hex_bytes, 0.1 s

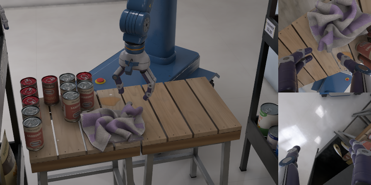R -514 676 1488, 0 100 0, 83 0 -56, 126, tips 0 -75 146, 12 74 147, -12 74 147. L -6 783 1210, -1 100 0, -96 -1 28, 65, tips 0 41 145, 12 -40 146, -12 -40 146. Camera 1358, 1 54 84, 100 -1 0

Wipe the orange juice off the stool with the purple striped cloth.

80080080080080080000080080080080080080080080080081980F8D48008008007C2800800800800800800800800800
